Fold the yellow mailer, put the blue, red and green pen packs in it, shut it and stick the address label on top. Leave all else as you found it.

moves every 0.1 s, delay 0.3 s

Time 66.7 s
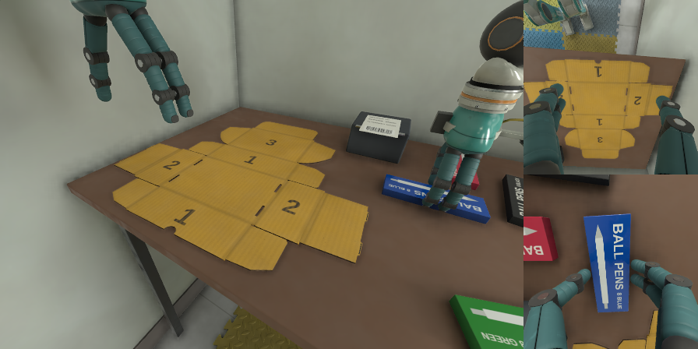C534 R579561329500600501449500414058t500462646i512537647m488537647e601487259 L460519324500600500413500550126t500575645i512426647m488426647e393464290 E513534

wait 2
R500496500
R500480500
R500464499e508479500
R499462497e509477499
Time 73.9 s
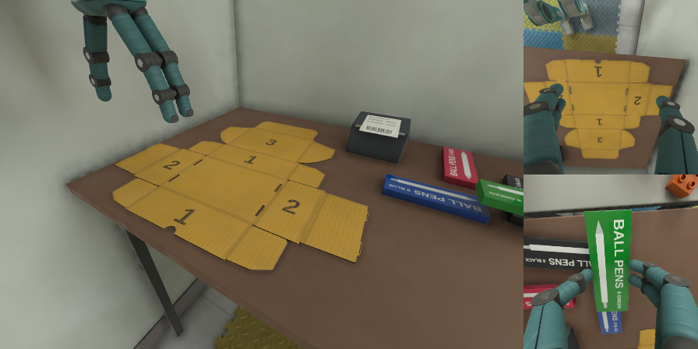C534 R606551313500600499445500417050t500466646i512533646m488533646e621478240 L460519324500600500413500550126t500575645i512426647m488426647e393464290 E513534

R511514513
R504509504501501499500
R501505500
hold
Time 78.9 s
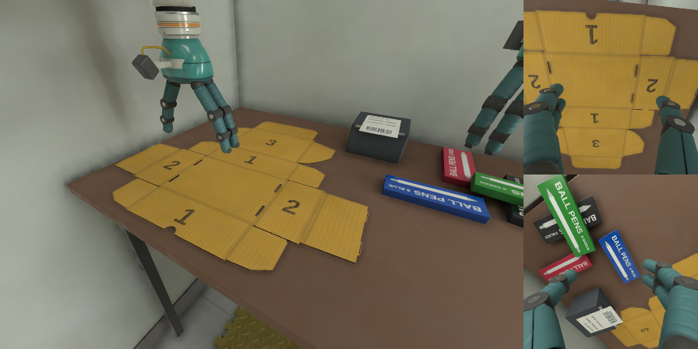C534 R586532328498600505413501450090t500444645i512551647m488551647e610472255 L472542346499600499413500549126t500575645i512426647m488426647e414478299 E513534

R467504516504530503500t500509494i500496493m500496493e481503514 L513523500
R467504517505530503500t500509491i500497495m500497495e480502514 L503516500
R467504516505530502500t500511488m500498498 L500513500
R467505516505530503500t500510494i500500499m500499499 L499510500
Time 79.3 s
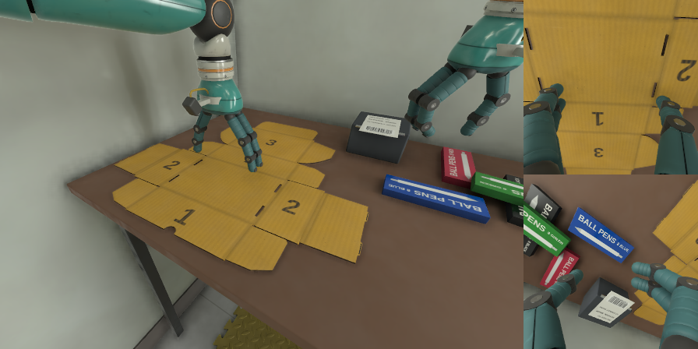C534 R572534336497599512400498493064t500453645i512533635m488534635e603475260 L482557353500600499412500548126t500575645i512426647m488426647e430486301 E513534

R467504516505530503500t500503502i500497499m500497499
R467504517504530503500t500498501i500499500m500499499 L500503499
R466505517504530503500t500500495
R474504513504524502500t500503493
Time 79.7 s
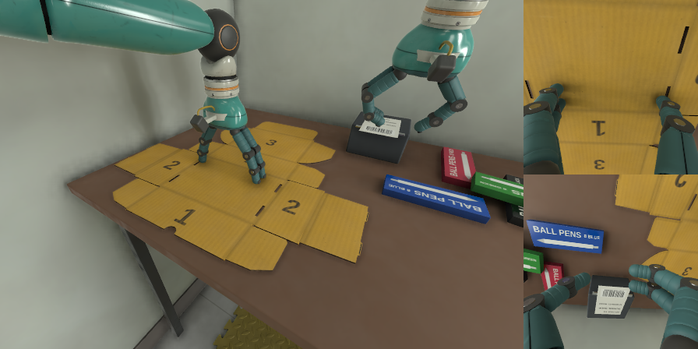C534 R557536343500598520407493537047t500466634i512531630m488531631e593477267 L482562353500600500412500548126t500575645i512426646m488426646e432489300 E513534

R488501506t500501498i500499500m500499500
R499500502501503500500t500502500i500497499m500497499
Rt500499500i500499500m500500501 L500502500
R500500500t500502498i500499500m500499500
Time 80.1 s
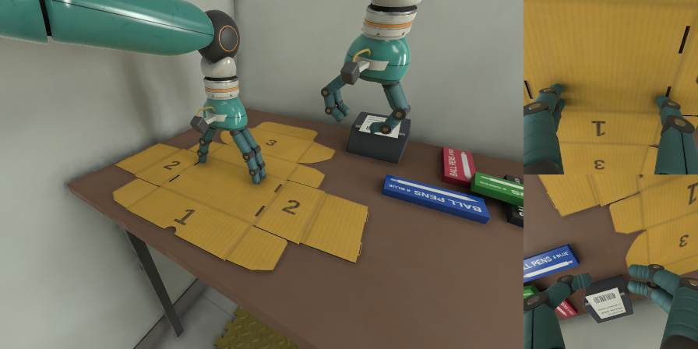C534 R544538350506597524431487571045t500467631i512530630m488530630e579479272 L483563353500600500412500548126t500576645i512426646m488426646e432489300 E513534

Ri500502501m500502501
Rt500501499 L500506499
L500511500m500501500
Ri500501500 L498513495500502500500t500499501
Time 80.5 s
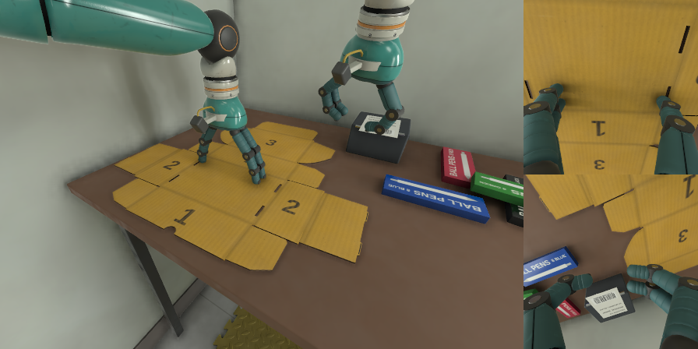C534 R543538350506597524433486573043t500468631i512528630m488529630e579479273 L482563353500600500412500548126t500576645i512426646m488426646e432489300 E513534

L495512487500506500500t500498501i500501501
L492512480499509501500i500502501m500501501
L489512477498510502500t500496502
L488511475498510502500t500495502
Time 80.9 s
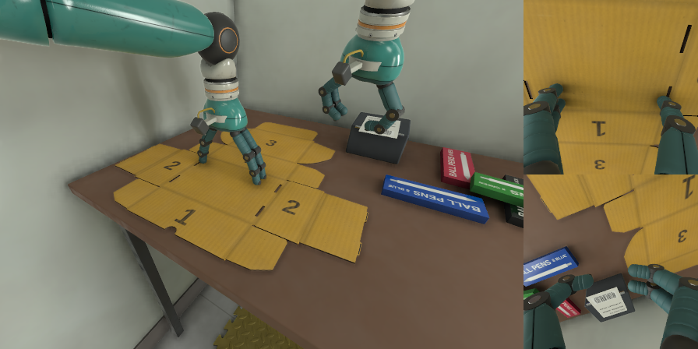C534 R543538350506597525432486572043t500469630i512530631m488530631e579479273 L483563353501600501413500549126t500577645i512425646m488426646e431490301 E513534

L488511475499510501500t500494503i500504502m500503502
L488511476499510501500t500493503i500505502
L488511476498510502500t500492503m500504502
L488512476498510502500i500506502
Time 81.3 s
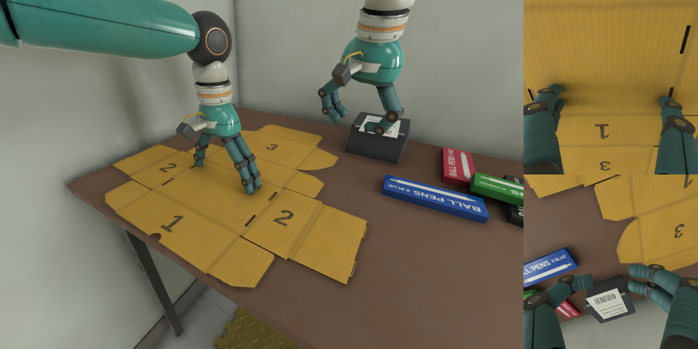C534 R543538350506597524432486572044t500469630i512530631m488530631e579479273 L480563346501600501420500560126t500579644i512424646m488424646e423490299 E513534

L489512476499510502500t500491503i500507502m500505501
L490511480499508502500m500506502
L493511487498505502500t500490504i500507503
Lt500490504i500508503m500506502
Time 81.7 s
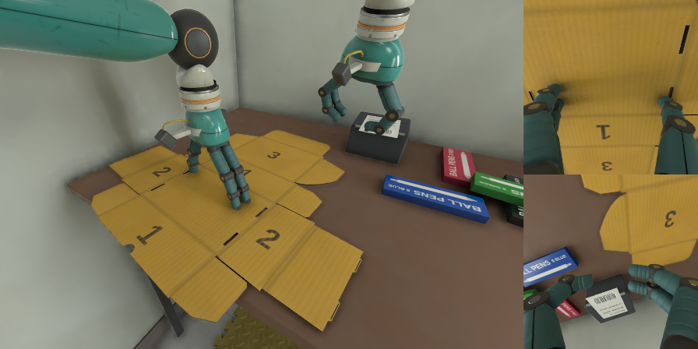C534 R543538350506597524432486572044t500469630i512530631m488530631e579479273 L477563338501600501429500570126t500578644i512423646m488424646e415489297 E513534

Lt500489504m500506502
Lt500488504i500508503m500506502
L494512494499503502500t500487505m500507503
L492512490499505501500i500508504
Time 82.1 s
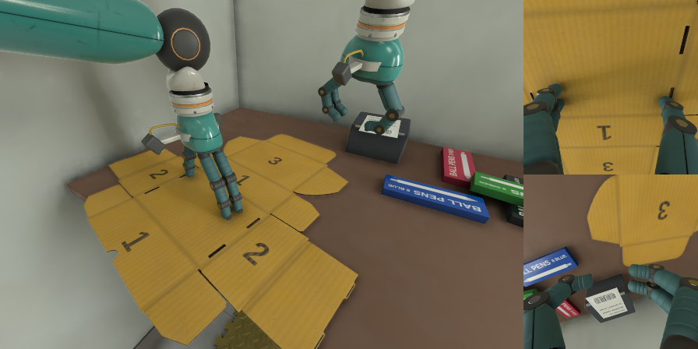C534 R543538350506597524432486572044t500469630i512530631m488530631e579479273 L475563334501600501433500575126t500578644i512424646m488425646e412489296 E513534

L489512487499507501500t500487505i500509504
L488512486499507502500t500487505
L490512489499506502500t500487505
Lt500487505i500510504m500507503
